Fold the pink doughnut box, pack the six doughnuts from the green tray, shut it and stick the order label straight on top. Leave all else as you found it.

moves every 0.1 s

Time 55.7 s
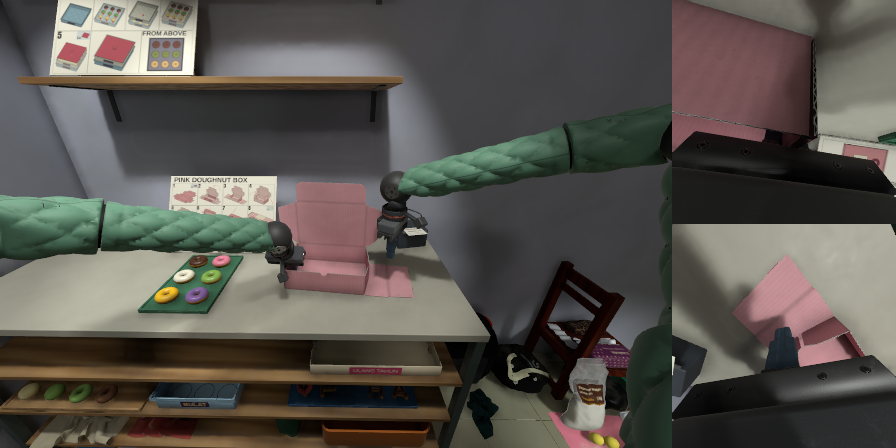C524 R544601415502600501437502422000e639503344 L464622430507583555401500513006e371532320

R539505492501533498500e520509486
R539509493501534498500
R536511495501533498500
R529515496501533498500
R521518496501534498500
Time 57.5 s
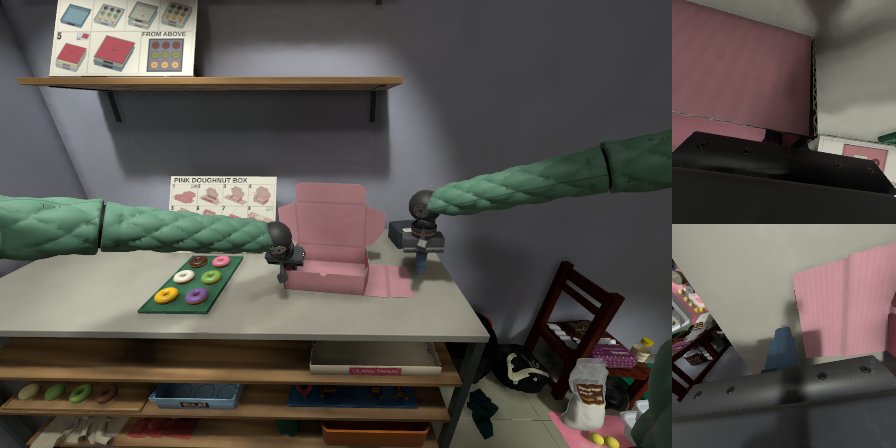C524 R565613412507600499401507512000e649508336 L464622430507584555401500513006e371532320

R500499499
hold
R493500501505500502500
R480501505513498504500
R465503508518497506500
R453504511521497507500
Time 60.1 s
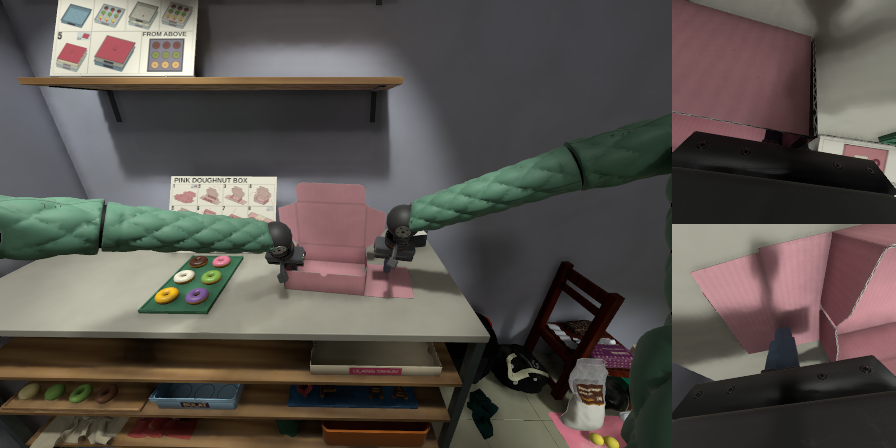C524 R543616419494595531401492507000e641504343 L464622430507584554401500514006e371532320

R548493487485502494500
R542494488485502494500
R534495491484502493500e503504499
R526495493485502493500
R517497494488502495500
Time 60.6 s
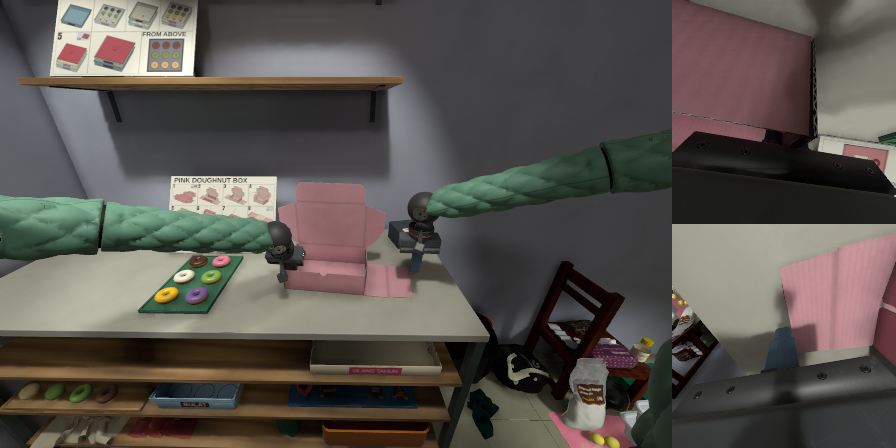C524 R562614414504600505401504511000e648507336 L464622430507584554401500514006e371532320

R508497497493501497500
hold
hold
hold
R498513498
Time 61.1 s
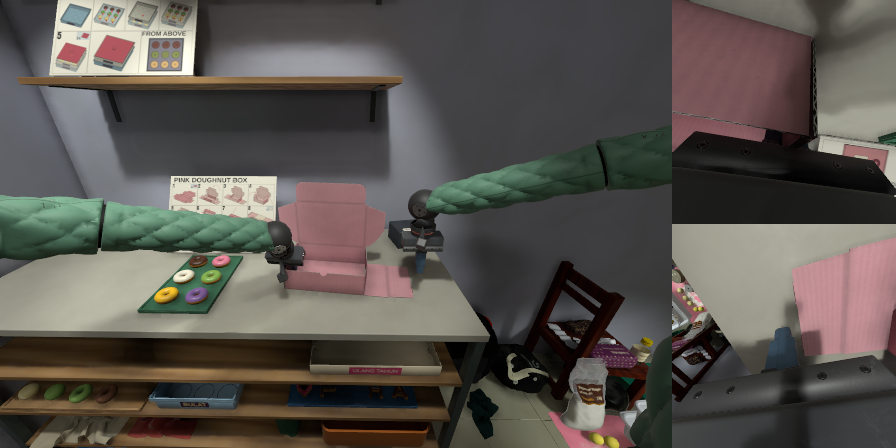C524 R565614413507600499401507511000e648506337 L464622430507584554401500514006e371532320

R495527497500501500500
R494528497
R495517499
R495509499501500500500
R496505499
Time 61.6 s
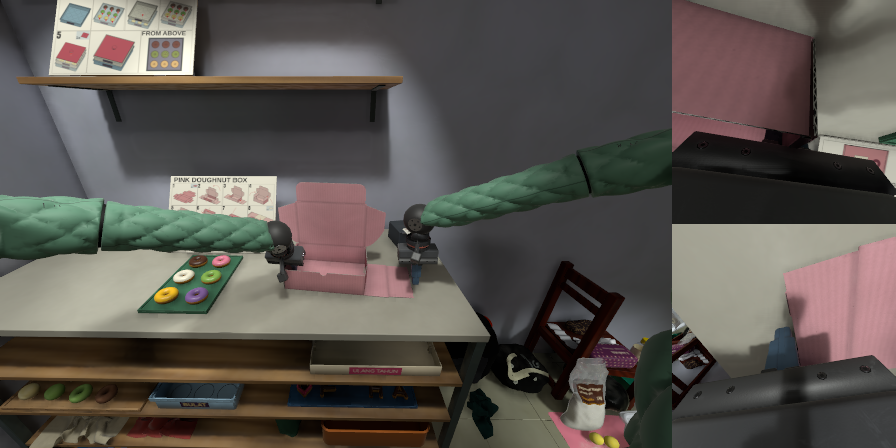C524 R563625413507600499401507512000e644508342 L464622429507584554401500514006e371532320

R495502499
R494500500
R494498500
R496495500
R496489499
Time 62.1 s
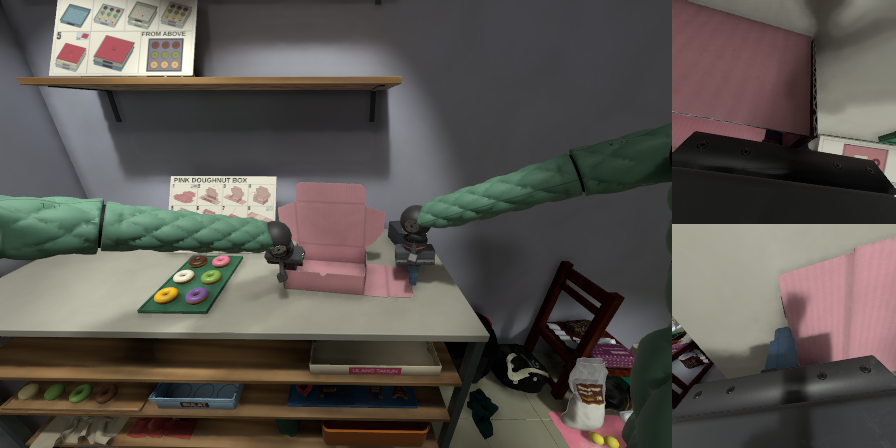C524 R561625413508600499401508512000e642507344 L463622430507584554401500513006e371532320

R495483499501500502500
R491478499501500507500
R488476500502500512500
R486477500502500517500
R483481501502500519500
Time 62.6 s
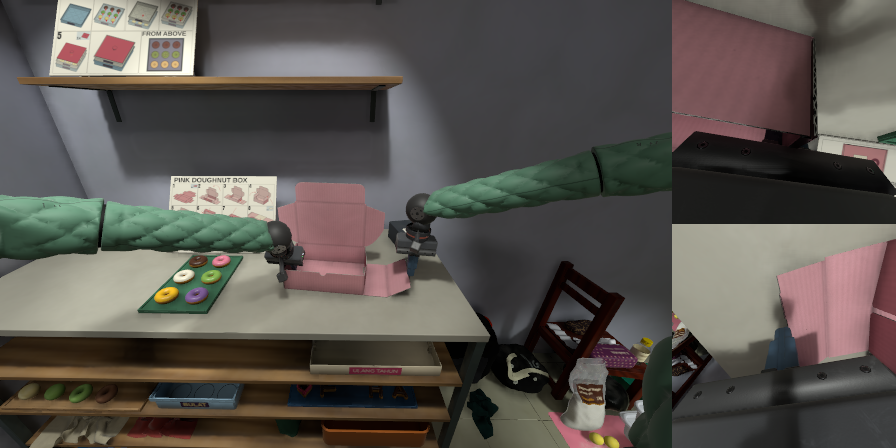C524 R557615414494600501401494512000e650511337 L463622430507584554401500513006e371532320

R482487501502500521500
R482493501503500522500
R482500501503500524500
R483505500503500526500
R486512500503500523500
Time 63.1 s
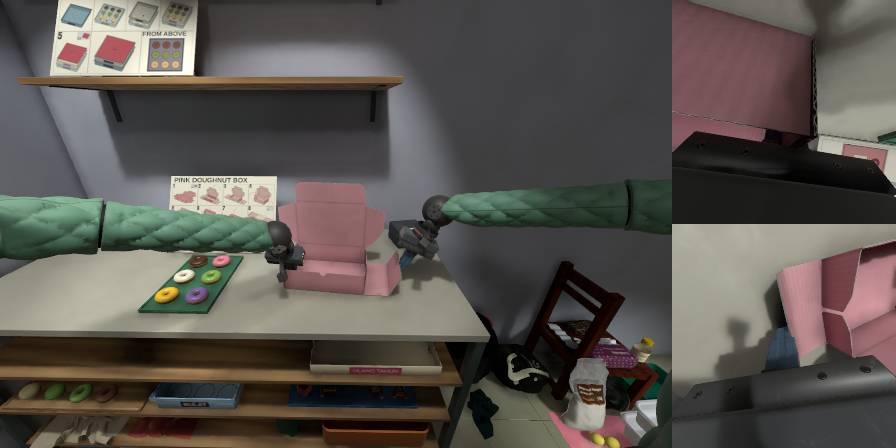C524 R548613415456590505411456511000e663532330 L463622430507584554401500514006e371532320

R489517500503500518500
R492521500502500510500
R495521499
R495510499
R494495499
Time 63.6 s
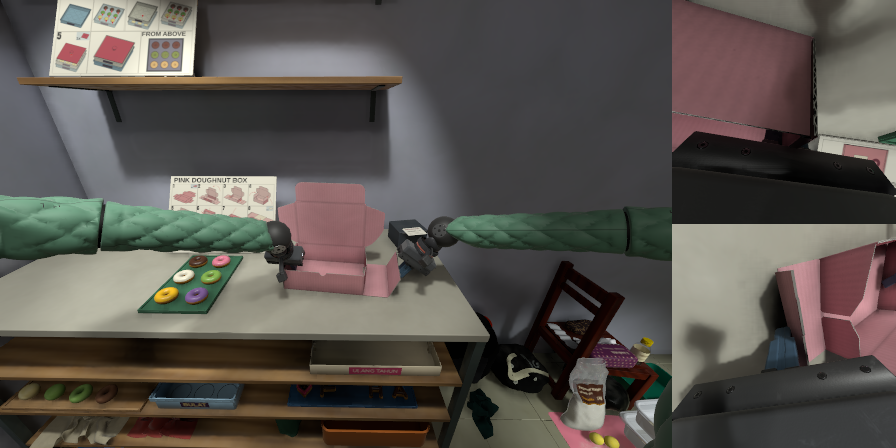C524 R545623415442581507419442510000e665540329 L463622430507584554401500514006e371532320

R492483499
R491477499
R489474499500500501500
R487473500500500502500
R485474500501500504500
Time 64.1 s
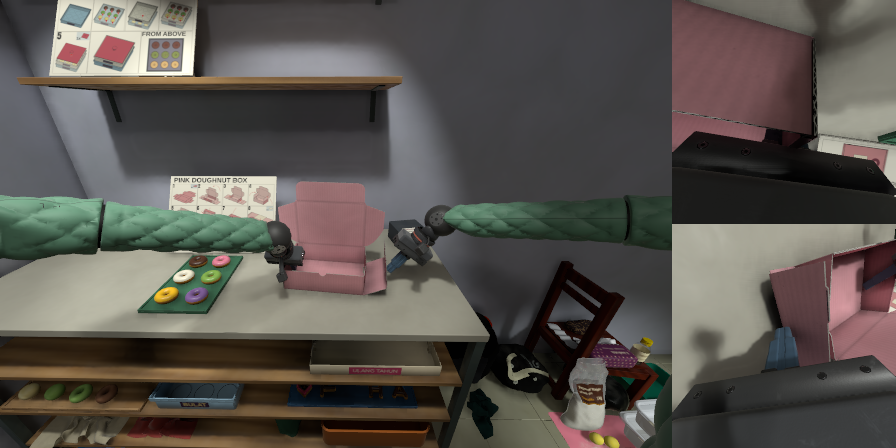C524 R540612416441580507420440510000e664536330 L463622430507584554401500514006e371532320

R485477500501500504500 L501504500
R490485500
R496492499500500501500
hold
hold
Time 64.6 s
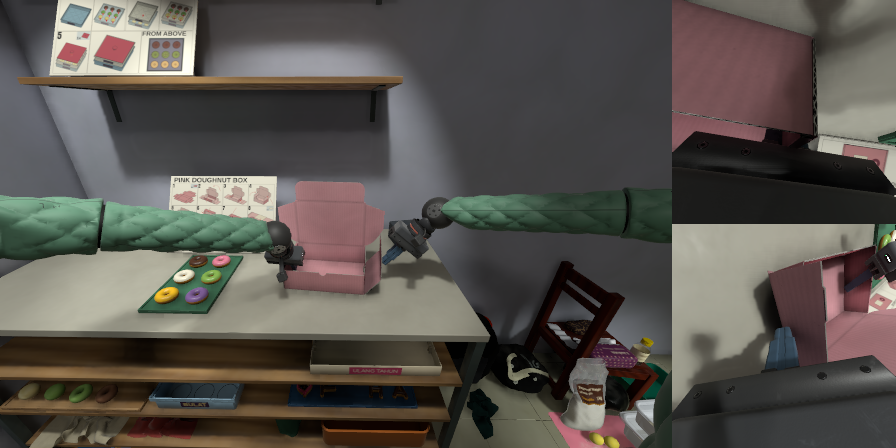C524 R537607416438578508423437510000e663534330 L463622430508584554401500514006e371532320

hold
hold
R499498499500500500540
R499498499500500500540
R500499498500500500540
R500499498500500500540
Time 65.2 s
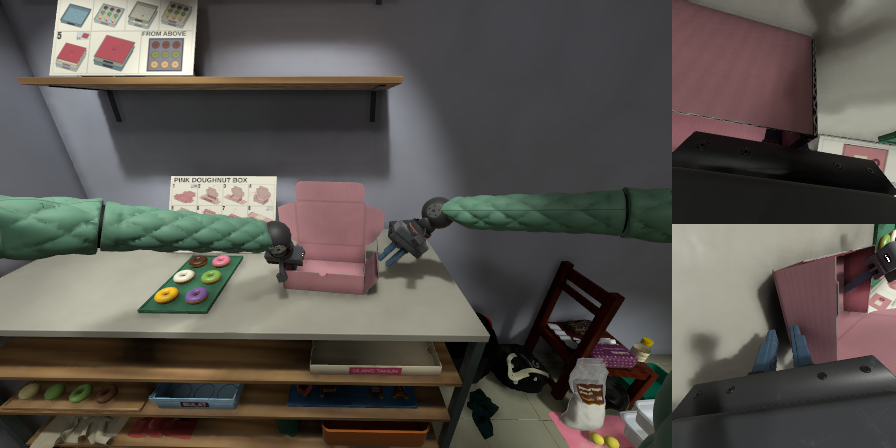C524 R536607416438578508423437510030e663534330 L463622430508584554401500514006e371532320

hold
hold
R495499500501500501500
R487500503501500504500
R479501505501500505500
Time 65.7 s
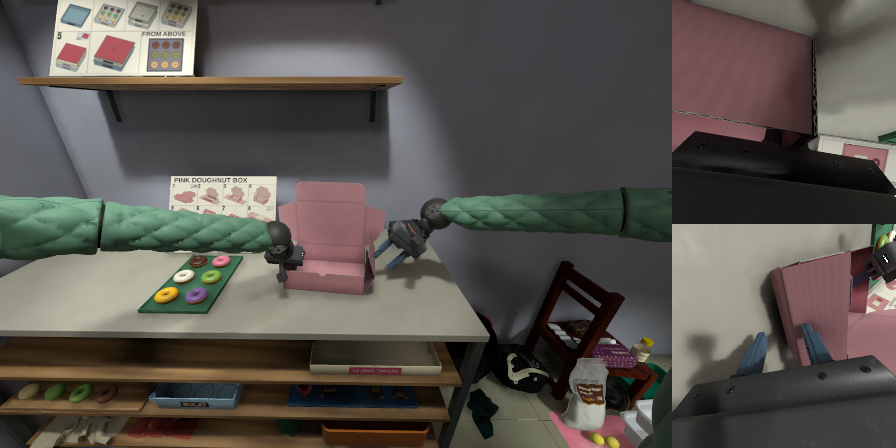C524 R534607417436576508424435509048e662533332 L463622430507584554401500514006e371532320

R476500507
R476500508500500500500
R478500509499500496500
R480501508499500492500
R483501508499500486500
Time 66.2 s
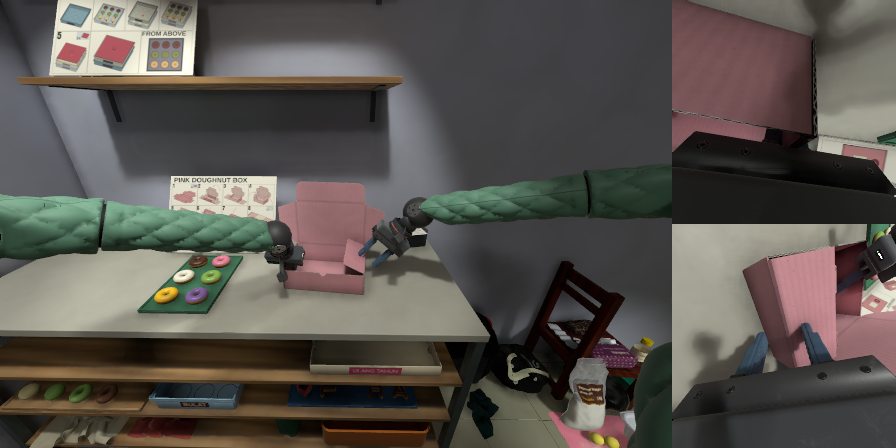C524 R523608422438578507423437510048e650523342 L463622430507584554401500513006e371532320

R486503506498500480500
R488505504497500474500
R493508502497500472500
R496510501497500471500
R500512500502501473500e431466523
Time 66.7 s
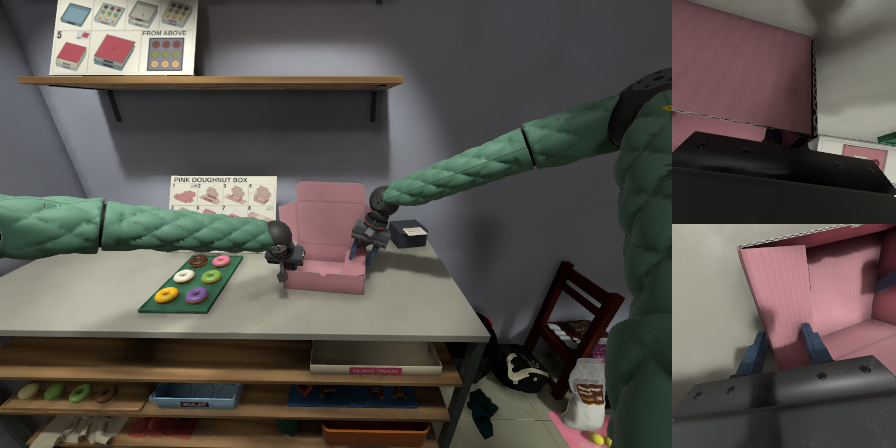C524 R519612424475597503404475511048e620495355 L464622430507584554401500513006e372531320

R501512500511502474500e444478518
R503511499520502479500e458484511
R504507499526502487500e464479503
R505503499528501494500
R506502497527500497500e480488501
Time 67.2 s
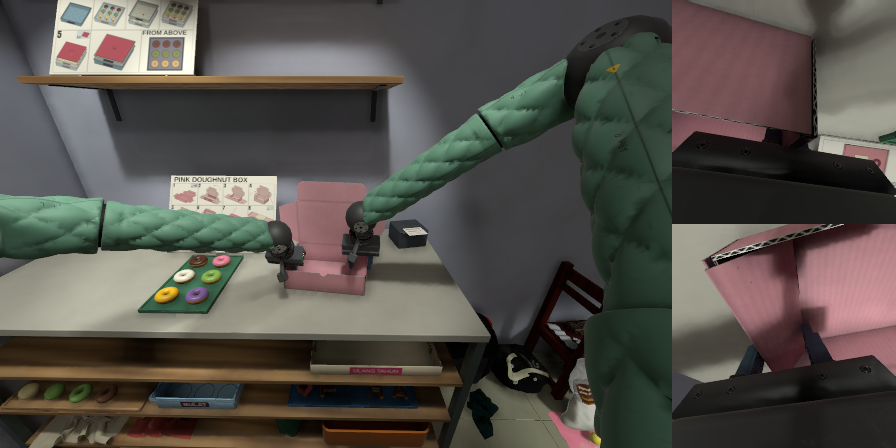C524 R520617424505593536401501513048e600482356 L464622429508584554401500514006e372531320

R506501497525499497500e502512508
R505501498517500498500e509520510
hold
hold
hold
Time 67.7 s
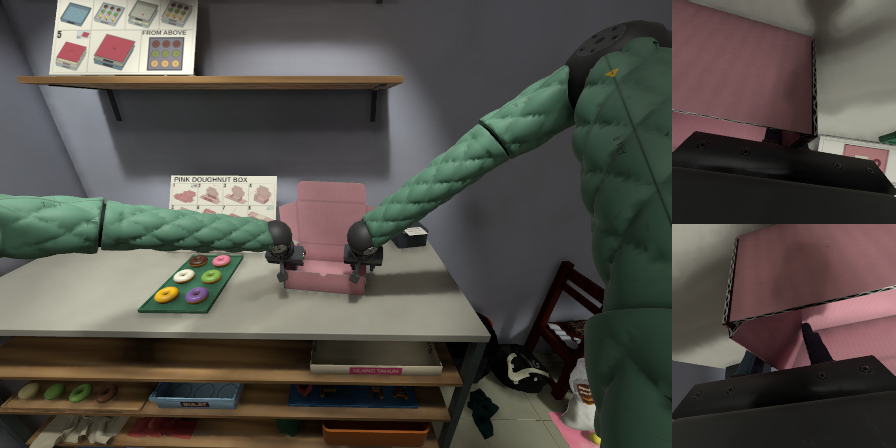C524 R522617424507582557401500512048e602484357 L464622429507584554401500514006e371531320

hold
hold
R501500499
hold
hold
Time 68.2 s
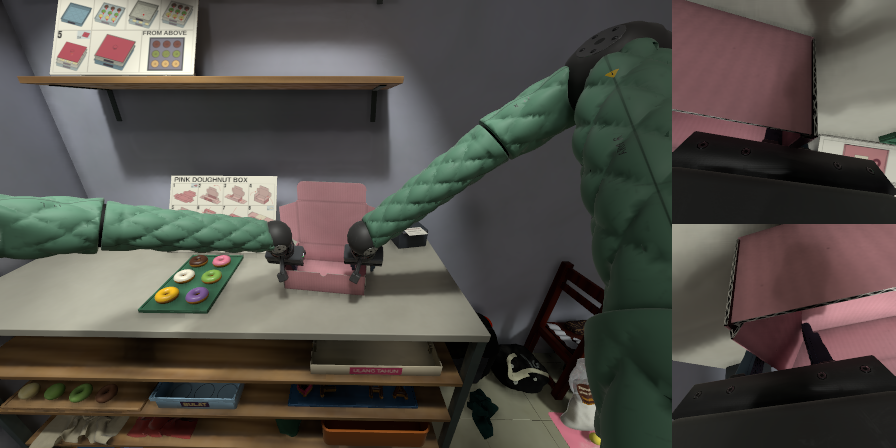C524 R522618424507582557401500512048e602484357 L464622430508584554401500514006e372531320

hold
R501500499500500500460e502509506
R503500498500500500460e508514507
R504501498500500500460e511517507
R504501498e510517506
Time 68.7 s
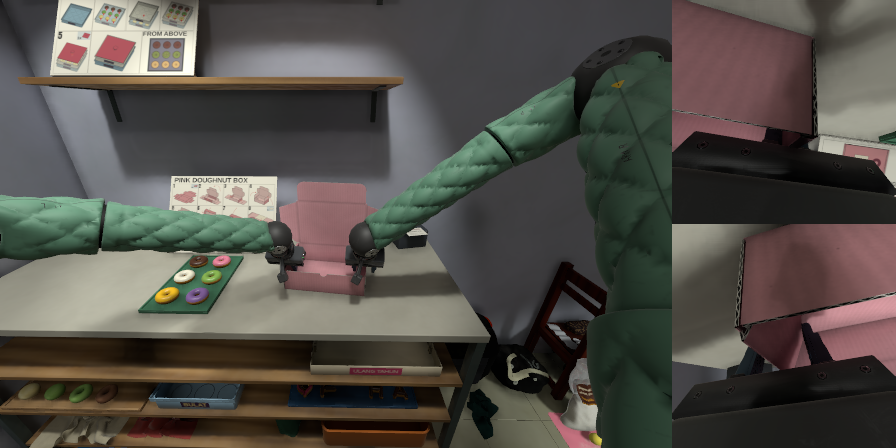C524 R523619424507582557401500512046e607488358 L464622430508584554401500514006e372532320

R503501499e509517506
R502500499500500500464e509517506
Re508516506
R500500499e505515507
R500500499e501511506
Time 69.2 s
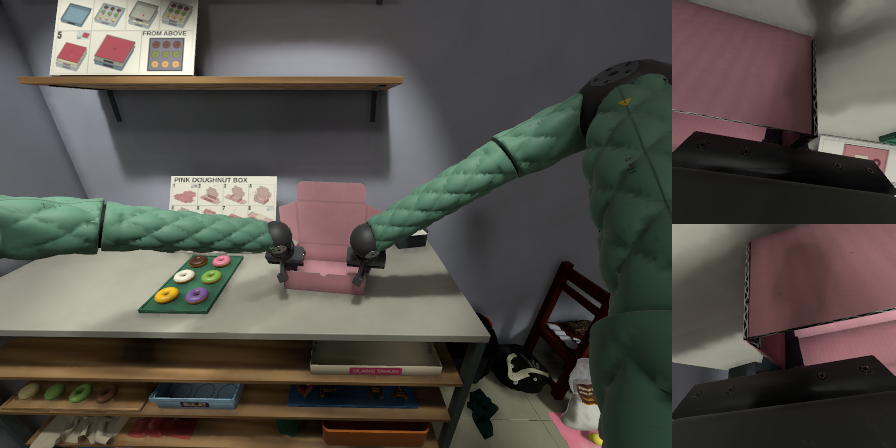C524 R524620424508582557401500513005e613495359 L464622429508584554401500514006e371532320

Re499507504
hold
hold
hold
hold
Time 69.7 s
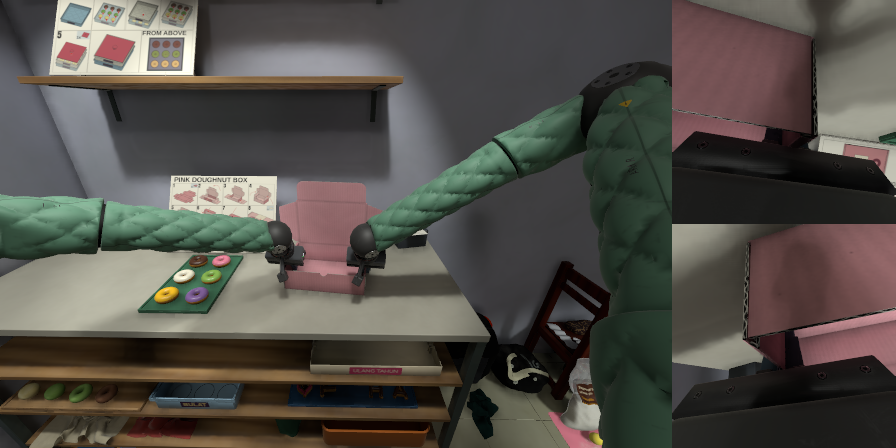C524 R524620424508582557401500513005e613496359 L464622429508584554401500514006e371531320

R500502498500500500509
R500506497
R500510497
R501513497501500500509
R501515497
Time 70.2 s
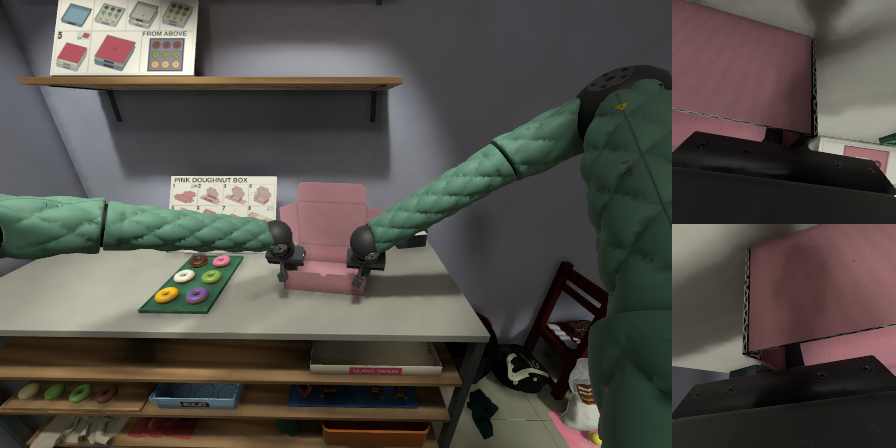C524 R524622424507583555401500514007e613497360 L464622430507585553401500514006e372532321

R501516498
R501516499
R501516500
R501515500505500499509
hold
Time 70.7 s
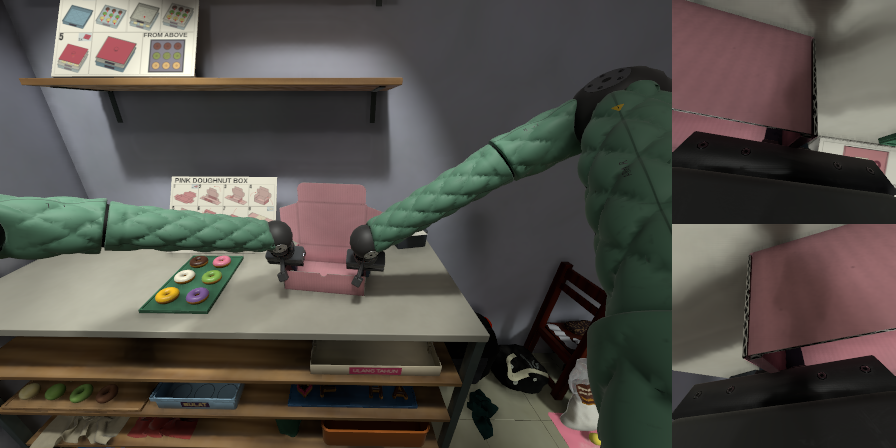C524 R524623424507585552401500513007e612497361 L464623430507585552401500514006e372532321

hold
R502514501
hold
hold
hold
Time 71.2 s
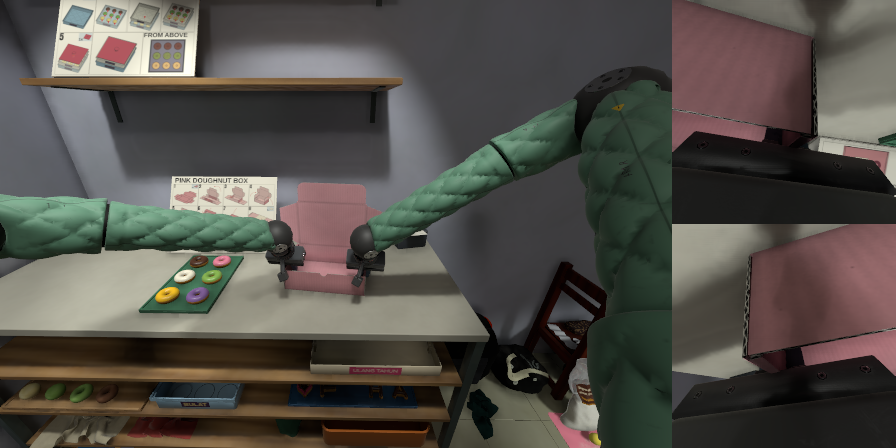C524 R524623424507585552401500514007e612497361 L464623430507585552401500514006e372532322

hold
hold
hold
hold
R501506500508500499537 L500500503506500499540
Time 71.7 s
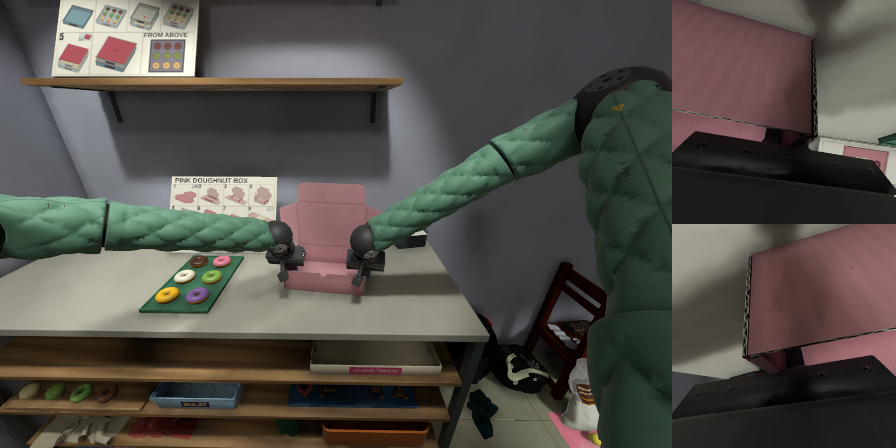C524 R524623424507586551401500514007e612497361 L464623430507585553401500514006e372532322

R501499499 L500498505506500499540
R501495500 L499495506506499499540
R501492500 L499493503
R501489497 L498490498
R500485492 L499486492
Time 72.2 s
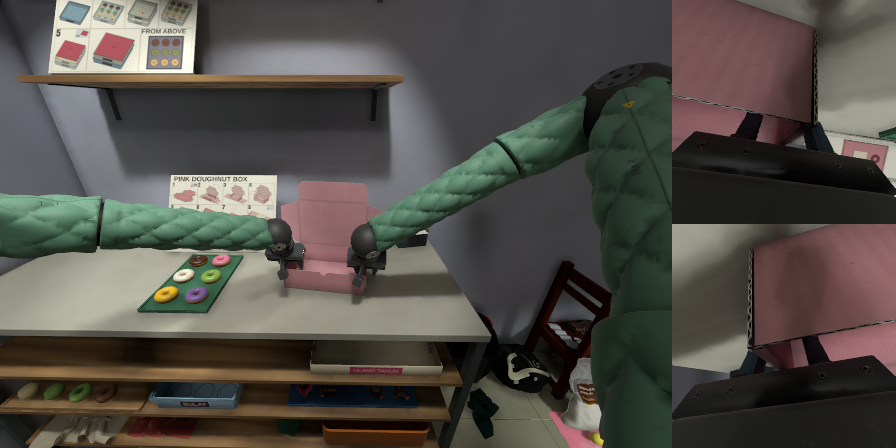C524 R524620422507583556401500514044e614496358 L464619430507582556401500513050e371531319

R498478486 L498478485e495491495
R497472481 L497471480e493486492
R497470479 L496467478e490485489
R498470480500499499500 L492469478500501500500e489486488
R504466482499495499500 L477472484499503500500e482489483
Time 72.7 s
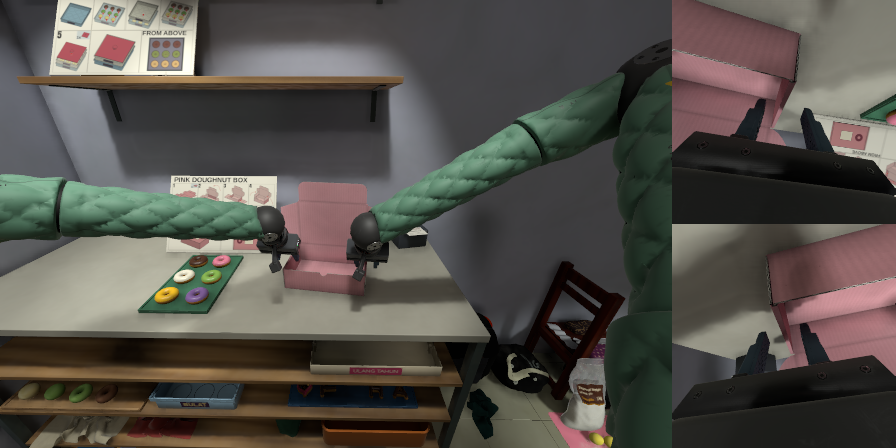C524 R523606413507582557401500512044e618490352 L461606421508582557401500514050e365522313

R511462485498488499500 L461476489498505501500e474493477
R522462493497480499500 L448485492496510502500e467502473
R530465501497473498500 L444492493495516503500e465511473
R534470508497471498500 L444498493494519503500e467517475
R532474511497472498500 L447499493494518503500e471520478
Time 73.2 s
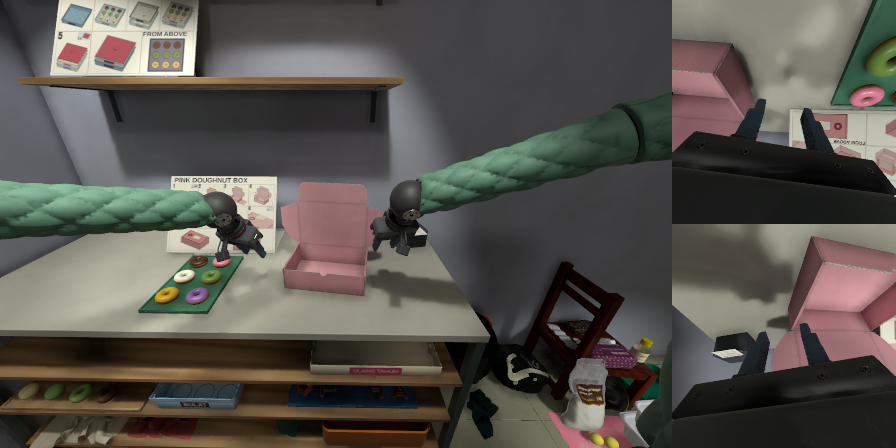C524 R536589413487584552404502472044e644492331 L435600418517586548407498537050e348521298

R529475514496472498500 L448500492495517503500e474520479
R524474520497472497500 L448500491495518503500e477521481
R519474525497472497500e518532500 L448499490495518503500e480521484
R510476530497471497500e506529514 L447500491494519503500e483522487
R503479534496469498500 L447504491494519503500e487521490
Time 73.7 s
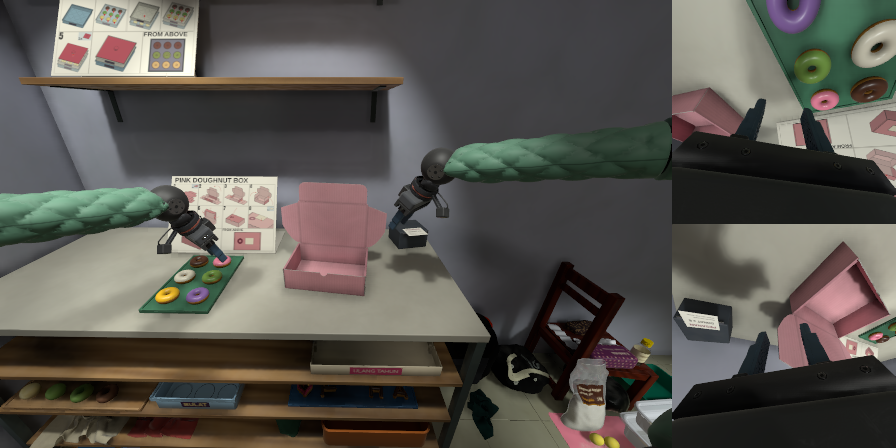C524 R546577426468588534430502429044e659507324 L408601414525591532424498564050e335530287

R498482533496467498500 L454511494494519504500
R497483528496466498500 L467519497495518504500
R498487521497465498500 L483523500496513503500
R499491514497466498500 L497520501498506501500
R499494507498475498500 L502512501
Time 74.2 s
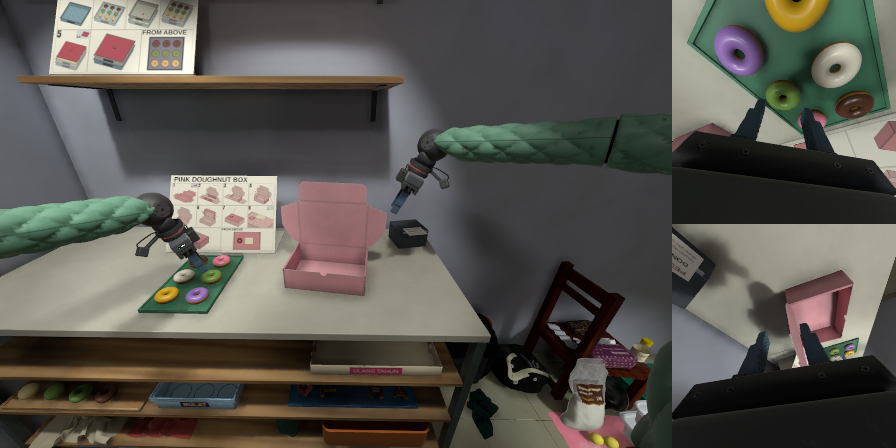C524 R546571438459591505482497402044e651510336 L398610413527594520440501580050e334538286

R499496501499488499500
L500499498
hold
hold
hold
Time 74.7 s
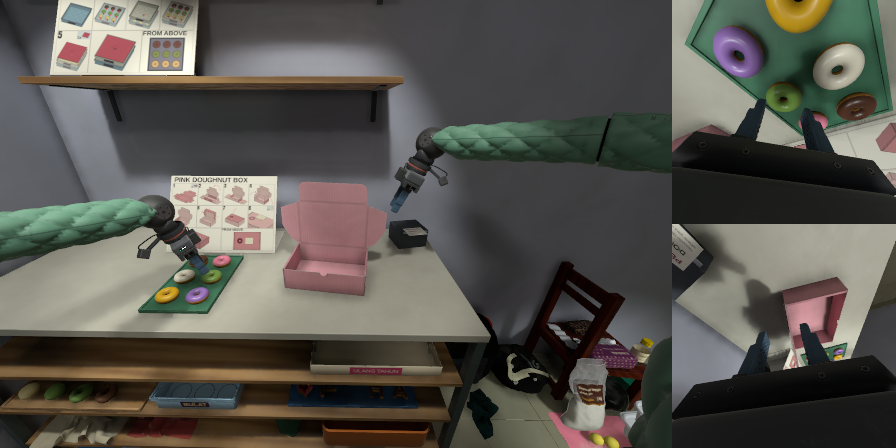C524 R546571438459591503487497401044e649510338 L398611414527594520439500580050e334539286

R499499500 L500500500
L500500500
hold
hold
L501503499501500500524
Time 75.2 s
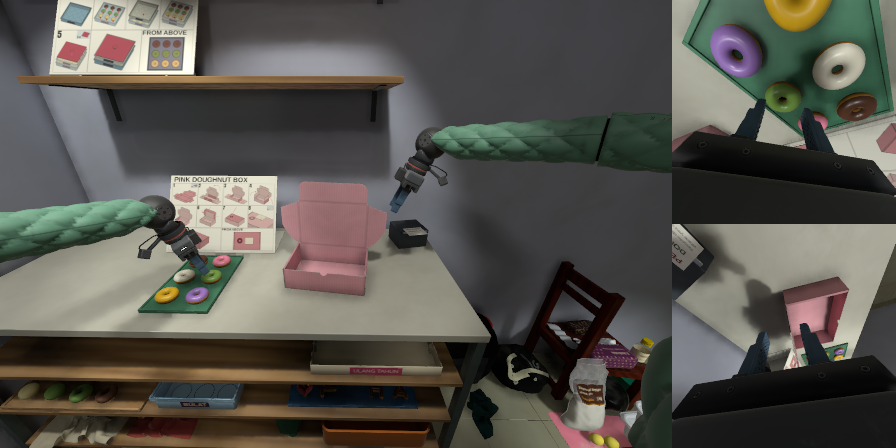C524 R545571438459591503486497401044e648509338 L398611414527594520439500580050e334540286

L503508500e506507510
R499498499 L504514501500500500500e508509513
L505516502e508511513
L505517502e508512513
L504514501
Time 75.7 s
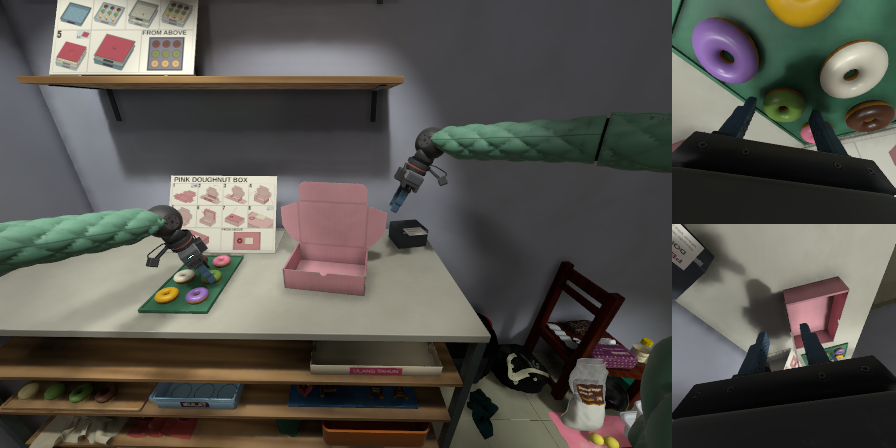C524 R545571439459591503486497401044e648509338 L401619415527594521439500580074e335542289

L502510500
L501505499
hold
L500499499
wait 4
L499497498
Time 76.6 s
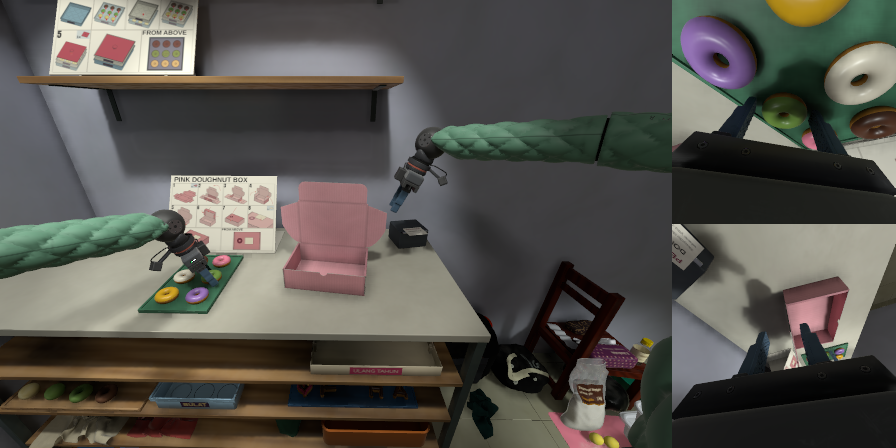C524 R545571439459591503486497401044e648509338 L401622415527594521439500580074e336544290

hold
hold
hold
L500499499500500500481
hold
hold
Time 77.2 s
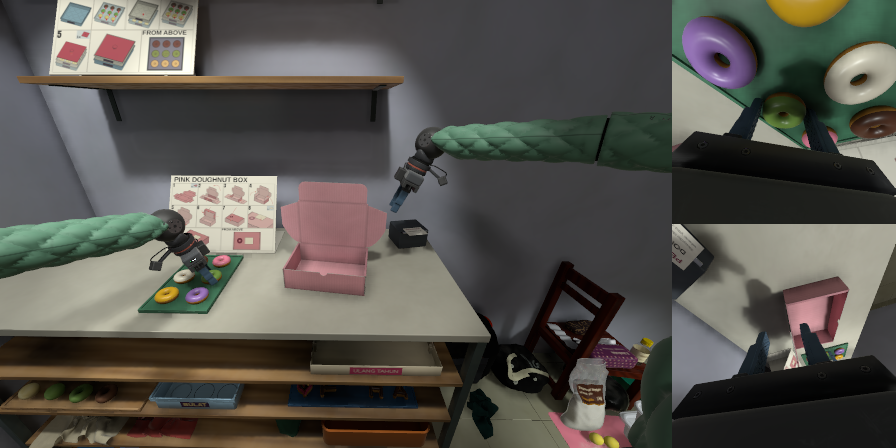C524 R545571439459591503486497401044e648509338 L401621415527594521439500580055e336543290

hold
L499497498
L498493497
L497488496
L494480495
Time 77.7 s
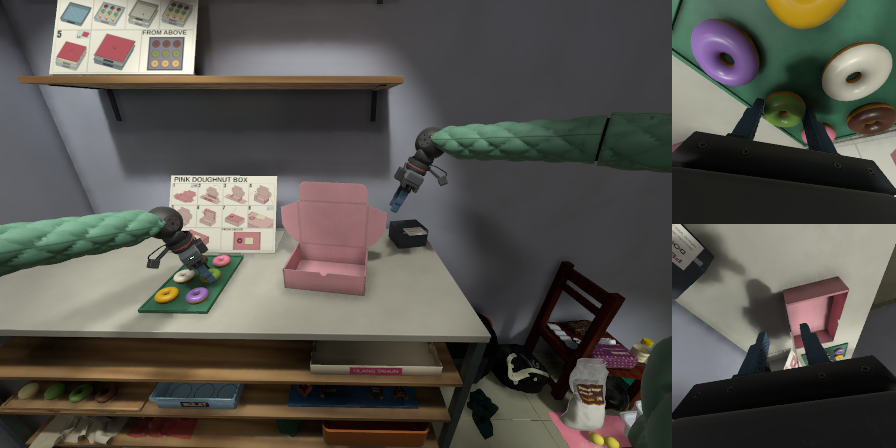C524 R545571438459591503486497401044e648509338 L400619415527594521439500580055e335543289

L492473493e500493499
L491469492e499489496
L492471492e500490498
L495482495
L497491498
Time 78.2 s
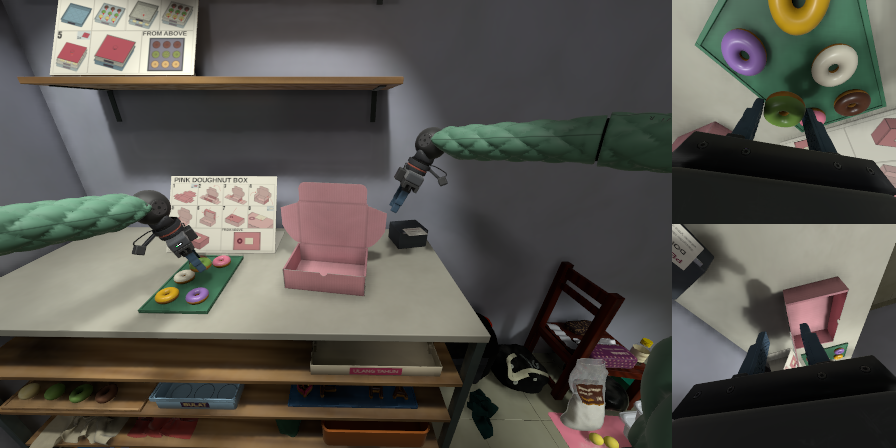C524 R545571439459591503486497401044e648509339 L397607412527594521439500580055e333537285

hold
hold
L513497500
L528495502
L542493505e520498526
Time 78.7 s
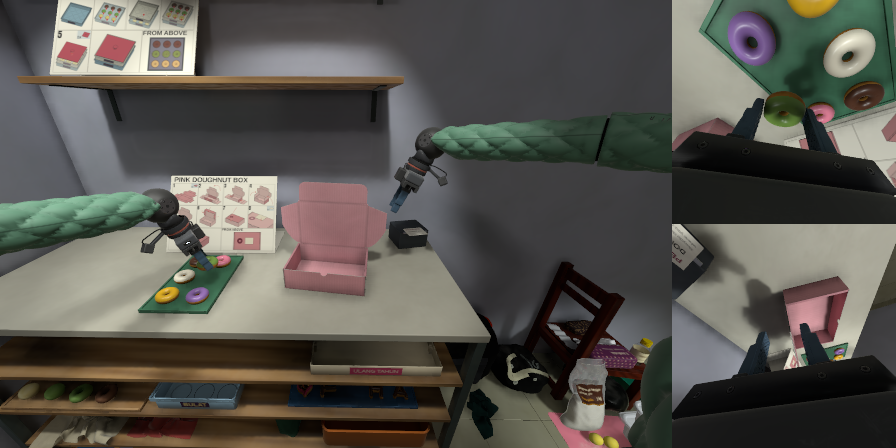C524 R545571439459591503486497401044e649509339 L404606413527594521439500579055e335536287

L549492506e524495529
L558491507e528495532
L562492507e532496535
L563492508e535496536
L562491508e536497535
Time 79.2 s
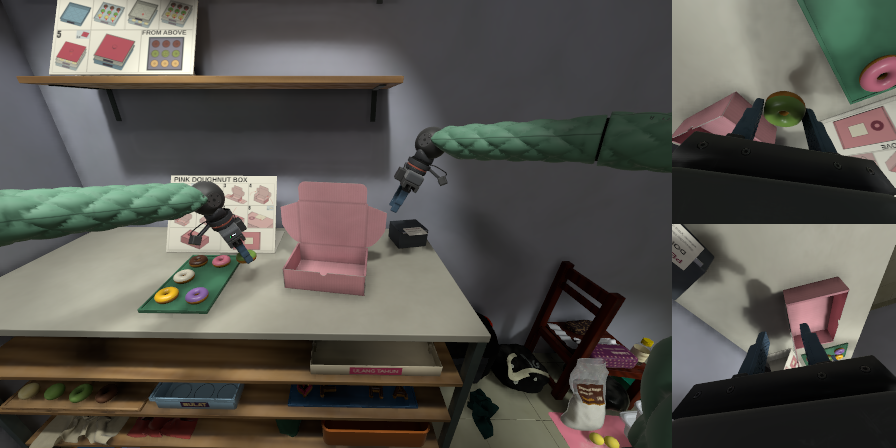C524 R545571438459591503486497401044e648509338 L434603417527594520439500580055e347531300

L564491507500501499500e538496534
L565492505e541497535
L565495504e542498533
L565497503
L564498502501500500500
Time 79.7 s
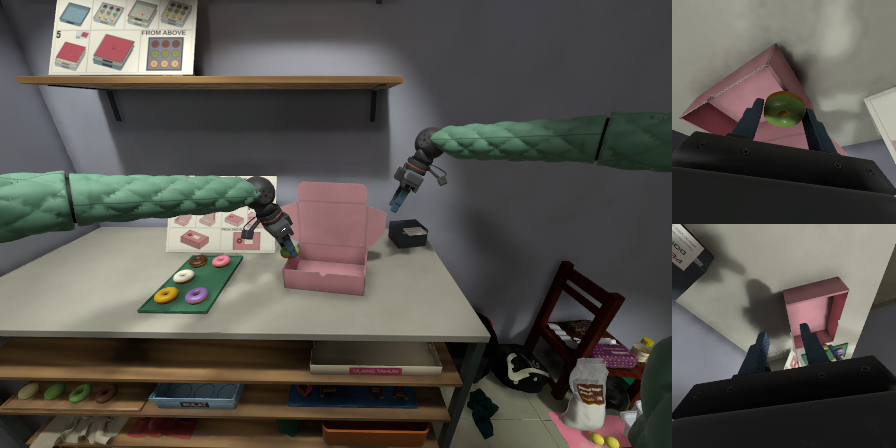C524 R545571438459591503486497401044e648509338 L467601421528594520440501580055e366527315

L563498501e545502529
L564500501e549501529
L565502502e552505529
L561512504500501500500e552513528
L555522507e551521527
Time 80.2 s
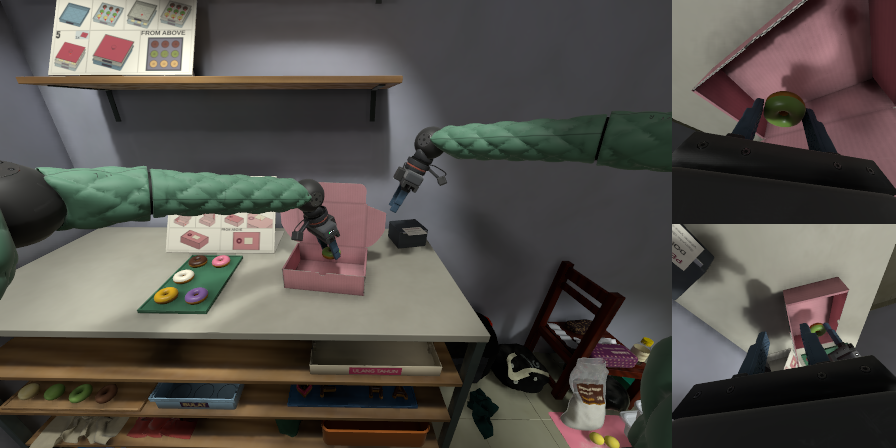C524 R545571438459591503486497401044e647509338 L499604423527594520441500581055e388526328

L542532510e543528523
L528535511e534532519
L517533510e526530514
L510527507e521525511
L505518504
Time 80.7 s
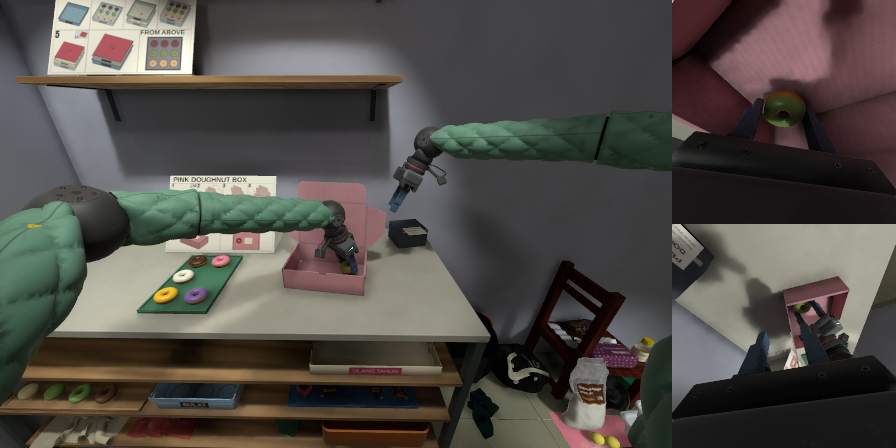C524 R544571438459591503486497401044e647509338 L511621428527594520441501581055e403537335

L503509502
hold
hold
L499498499
hold
L500499499500500500511
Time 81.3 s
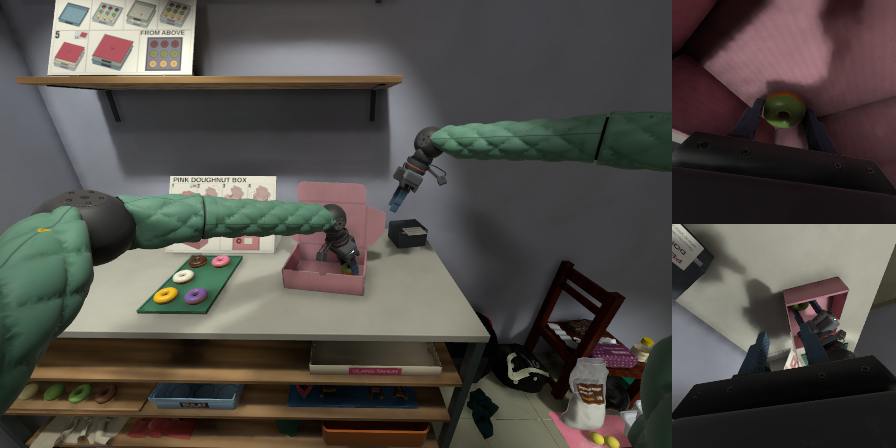C524 R544571438459591503486497401044e647509338 L512623428528594520441500581055e404539336

hold
hold
hold
L498496498
L496487495
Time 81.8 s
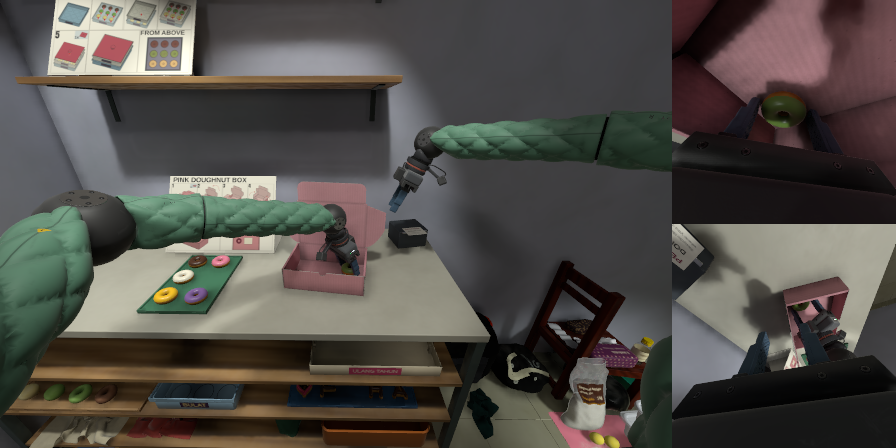C524 R544571438459591503486497401044e647509338 L511622428527594520441500581066e404539336

L492476492
L486464488e489485494
L479458486e482481490
L465459486500499500500e472483486
L452466487500498500500e464490483
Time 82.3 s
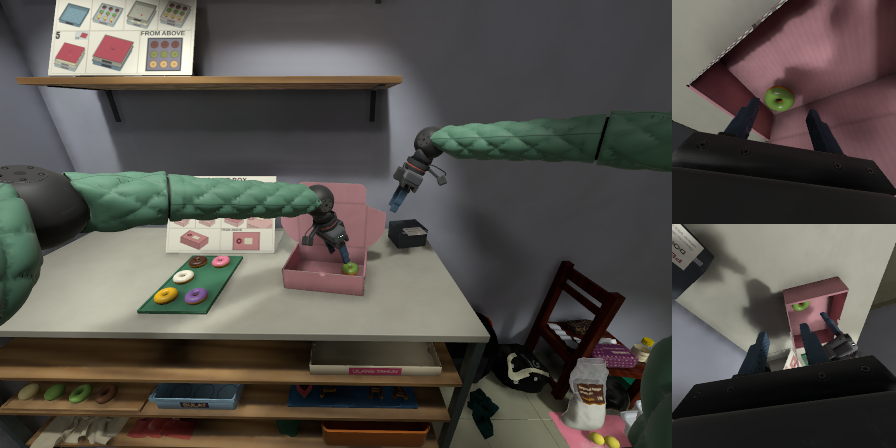C524 R544571438459591503486497401044e647509338 L500605423527594521440500580066e393528330

L440476491500497500500e459494480
L435487494500496500500e459501480
L435496496500495500500e462505481
L433497497500495500500e462506479
L434498498499496500500e466508480
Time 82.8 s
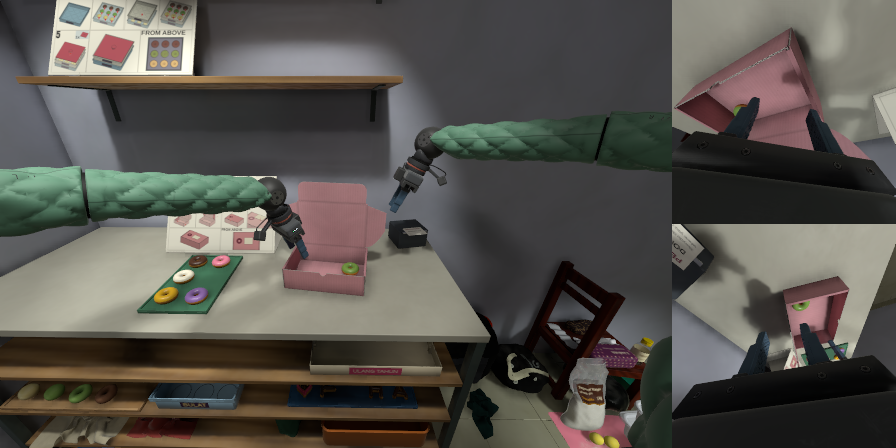C524 R545571438459591503486497401044e648509338 L467600421526594523434500575066e370525317

L434498499499495500500e469509481
L434498502500495500500e471512482
L433498505500495500500e474512483
L434499508500495500500e479513486
L434498511500495500500e483512489
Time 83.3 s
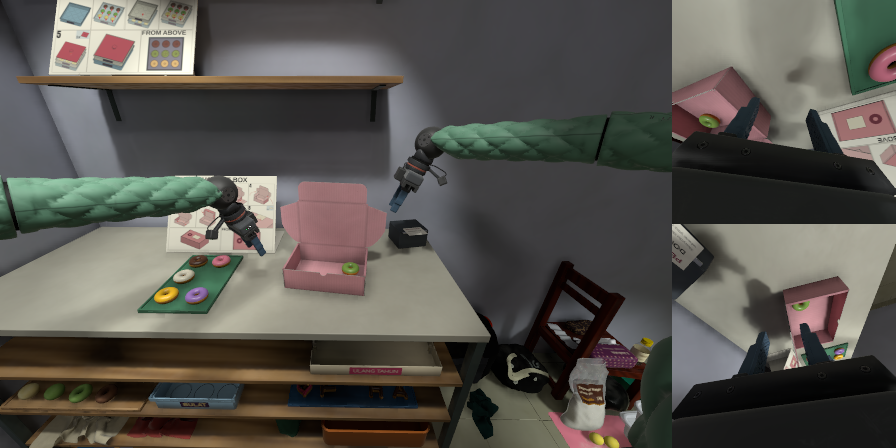C524 R545571438459591503486497401044e648509338 L434600424524594525428501569066e354527305

L435498512500495500500e486513491
L436498513500495501500e488514492
L437501512500495501500e491516496
L442504513500496500500e494516498
L455513513500497500500e500519505
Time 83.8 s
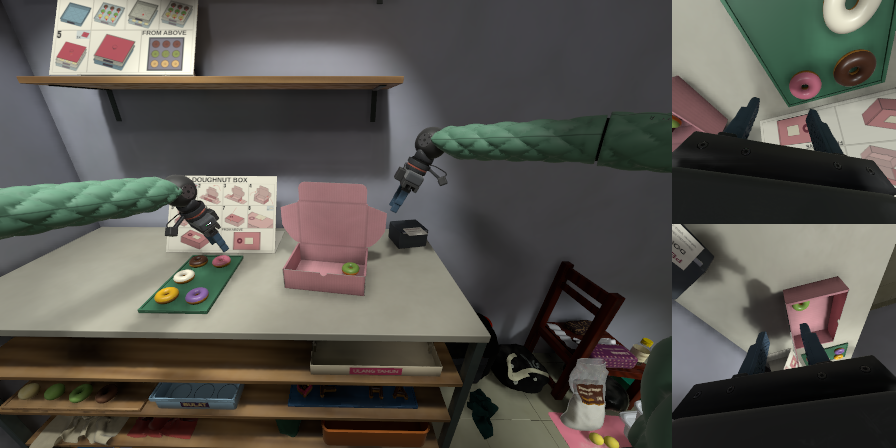C524 R545571438459591503486497401044e648509338 L403602431522594526423501563066e346532299

L470520512e505522511
L488523509501499501500e508519513
L498518506
L502510503
hold
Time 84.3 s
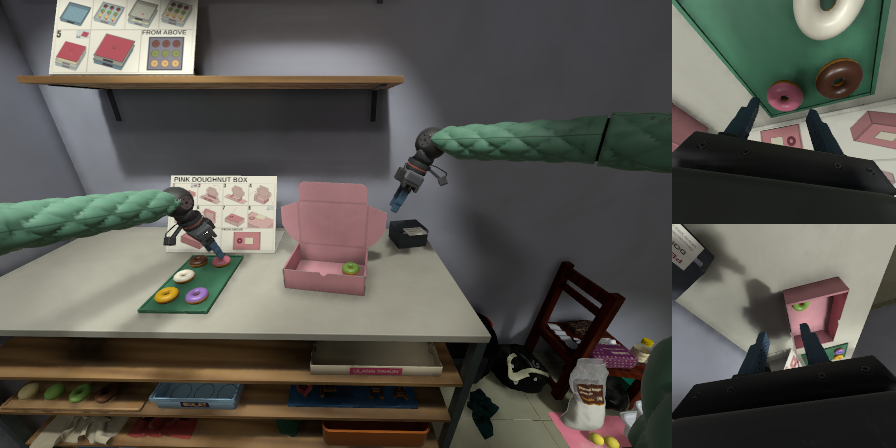C524 R545571438459591503486497401044e648509338 L398611435521594527422500562066e346538301

L500498498
hold
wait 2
R500498498
hold
R500497497
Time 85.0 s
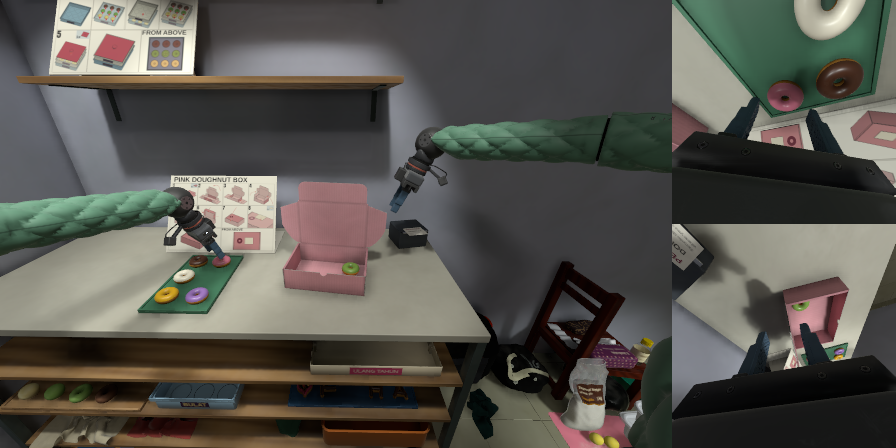C524 R545571438459591503486497401044e648509338 L398611435521594527422500562066e346538301

hold
hold
hold
L500506501500500500508
L502513502
L503520504
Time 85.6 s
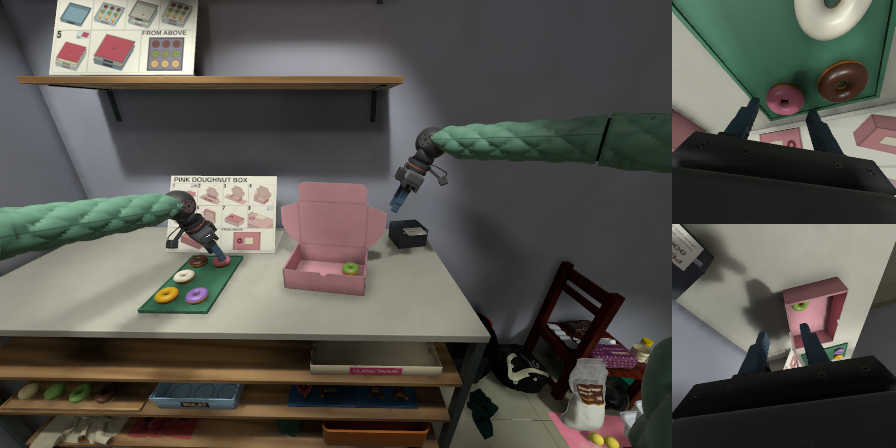C524 R545571438459591503486497401044e648509338 L399615436521594527422500562066e347540302

L503521504
L503517503e511514513
L502509501
L501502500
hold
